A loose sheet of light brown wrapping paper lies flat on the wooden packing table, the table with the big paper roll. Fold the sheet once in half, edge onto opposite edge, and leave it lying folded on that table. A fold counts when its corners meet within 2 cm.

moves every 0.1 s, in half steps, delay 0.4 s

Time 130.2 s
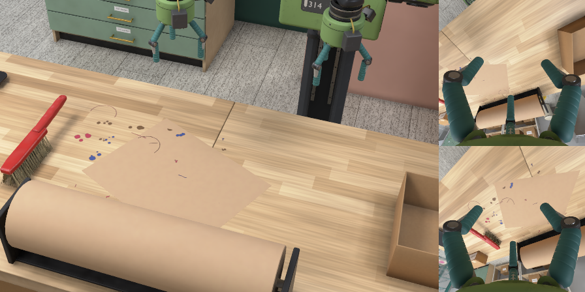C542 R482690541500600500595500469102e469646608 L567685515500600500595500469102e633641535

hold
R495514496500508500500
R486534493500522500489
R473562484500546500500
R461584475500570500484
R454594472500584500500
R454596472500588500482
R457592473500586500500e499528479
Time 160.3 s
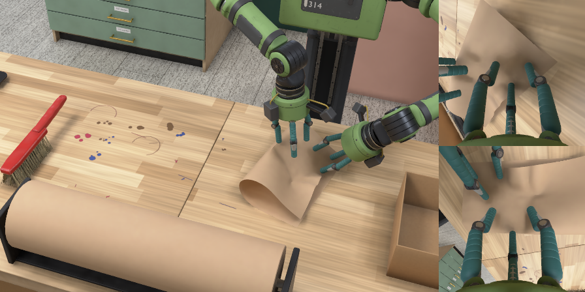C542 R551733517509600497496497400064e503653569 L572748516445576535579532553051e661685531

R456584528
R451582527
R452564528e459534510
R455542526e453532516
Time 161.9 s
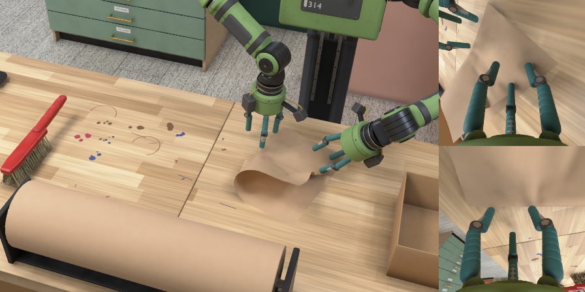C542 R534743536496600502495502400066e491652576 L572748516445576535579532553051e661685531

R487488387
R486502414
R474542452
R461580480e499542491
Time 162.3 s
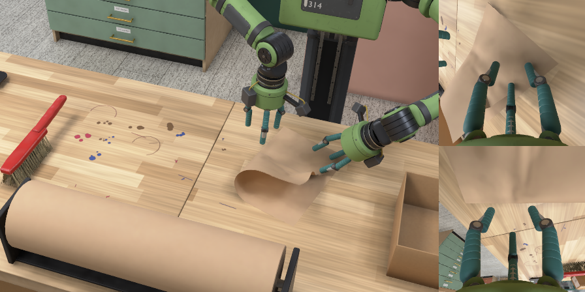C542 R533732520496600503495502400066e498654571 L572748516445576535579532553051e661685531

R448600497
R442592502
R443566503
R447544503
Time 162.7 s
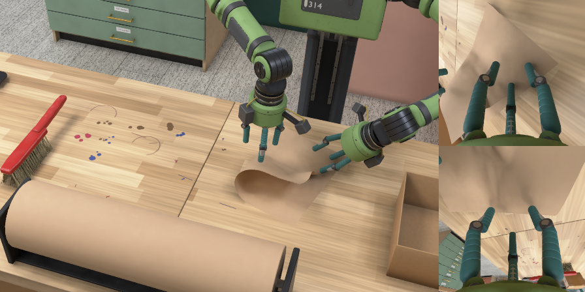C542 R530734507496600503496503400066e504661567 L572748516445576535579533553051e661685531

R462526503
R475520502
R488512500
R493508500
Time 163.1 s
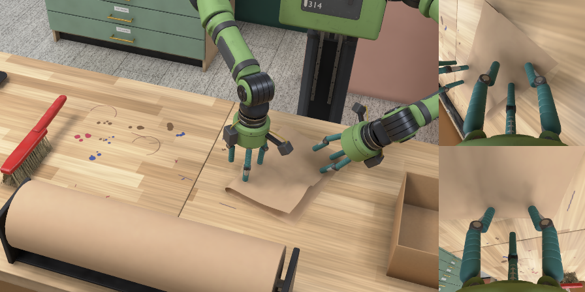C542 R521748507496600503496502400066e500668567 L572748516445576535579532553051e661685531

hold
hold
hold
hold
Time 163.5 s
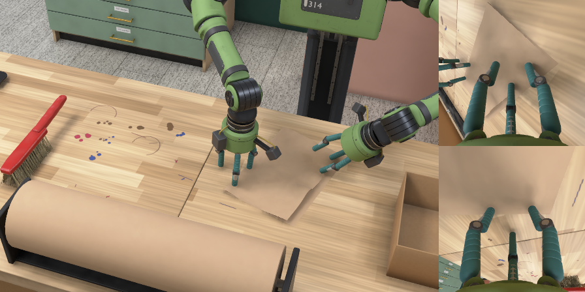C542 R517751508496600502496502400067e498669568 L572748516445576534579533552051e661685531

R493504500 L502502499
R493488500 L502486499
R491464501 L502462499
R490428504 L506426494
R488396510500500500515 L513396491500500500530
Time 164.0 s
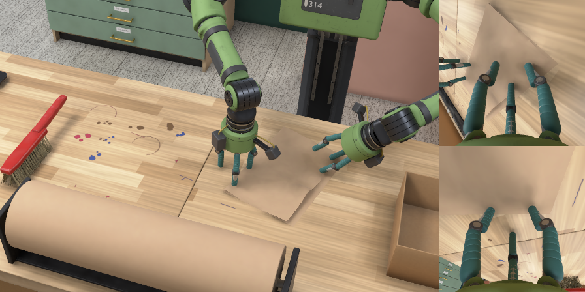C542 R517751508497600502496502400067e498669568 L572748516445576534579533552051e661685531

R474380522 L531382482
R459380529500500500536 L543380475500500500540
R449398532 L551396468500500500530
R451418531 L549418469e521460510
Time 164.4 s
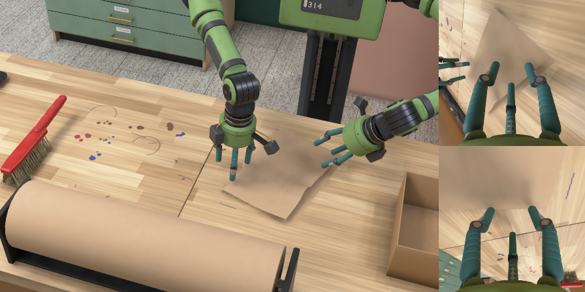C542 R515742508496600502496502400066e496663570 L573738515445576534579532553054e663681531

R465450523 L534450478e510472505
L519476488e504482502
R495494503 Le500496500
hold
